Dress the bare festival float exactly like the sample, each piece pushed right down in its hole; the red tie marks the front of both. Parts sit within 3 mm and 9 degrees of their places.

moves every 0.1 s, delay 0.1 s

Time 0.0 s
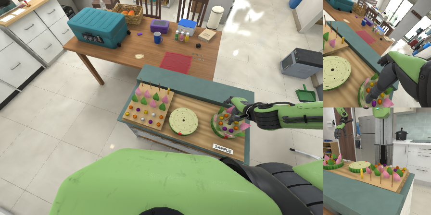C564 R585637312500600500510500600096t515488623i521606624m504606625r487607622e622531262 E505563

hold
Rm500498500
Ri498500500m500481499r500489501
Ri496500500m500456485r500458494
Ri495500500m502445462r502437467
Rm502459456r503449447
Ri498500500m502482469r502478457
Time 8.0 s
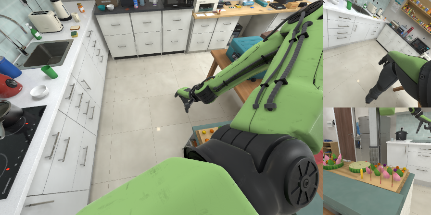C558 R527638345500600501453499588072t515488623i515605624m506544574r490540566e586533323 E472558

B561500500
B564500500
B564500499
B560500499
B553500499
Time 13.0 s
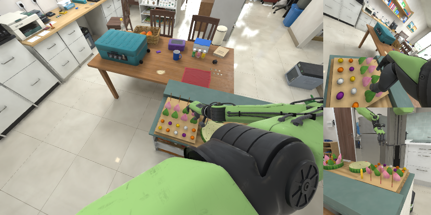C558 R547661337500600510448492585030t515515624i516577625m506544574r490540566e612570285 E472558

R519550487506499492500t499501500m500500501r500500501
R516551487504499491500t499496501i499505501r500500501
R513552488503499490500
R510549491502498489500
R508544493500498489500
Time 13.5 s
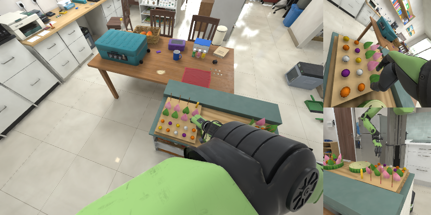C558 R556685331513598518446492584025t515518624i515574625m506544574r490540566e603600255 E472558

R505534495499498492500
R504524496499499494500
R502512498
hold
hold
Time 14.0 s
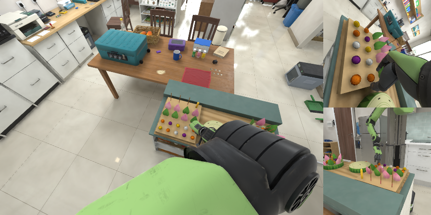C558 R559701328525595518443500582026t515518625i515574625m506544575r490540566e592612249 E472558

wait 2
R502505501
R503510502500501500500
R502514502
R500515501500501500500
R499515500
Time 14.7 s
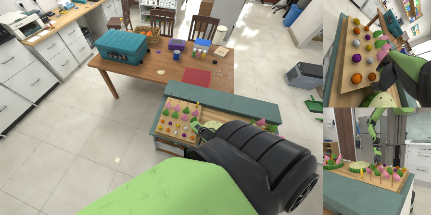C558 R560704329526595517444500583026t515518625i515574625m506544575r490540566e590614249 E472558

R500512500
R500507500
hold
hold
hold
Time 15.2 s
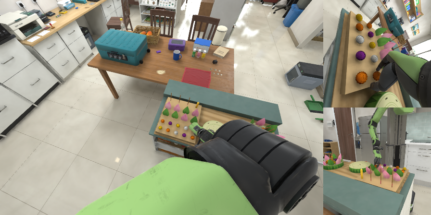C558 R560709329526595518445500583026t515518625i515574625m506544575r490540566e586617249 E472558

Rt500507500i499495500
hold
Rt500506500i500495500
Rt500505500i501500500
Rt500505500
Rt500505500
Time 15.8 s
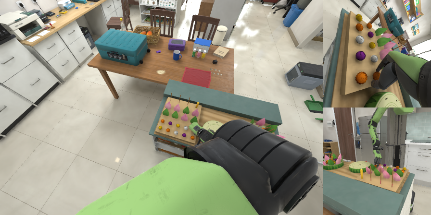C558 R560709329526595518445500583017t515526625i515572626m506543574r490540566e586617249 E472558

Rt500505500
Rt500504500
Rt500505500i499499500
Rt500501500
Rt500504499i500494499m500500499r500500499
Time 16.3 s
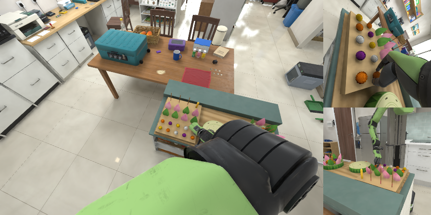C558 R560709329526595517445500583011t515532625i515573626m506544575r490540566e586617249 E472558

Rt501505498i501491498m500500497r500500497
R500496500
R500489500t501507498m500500497r500500497
R500482500t500507498m500500497r500500497
R500479500500499499500t500508498m500500497
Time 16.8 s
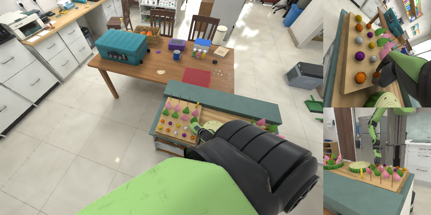C558 R560707329526595517445500583010t515532624i515571625m506544571r490540563e587616249 E472558

R505479501500498499500i501493499m500500497r500500497
R514480503501497497500i501492499m500500497r500501497
R527484506500497497500t500508498m500500497
R540489509500499497500m500500497r500501498
R550494512499502499500t500509497i501491498r500501498
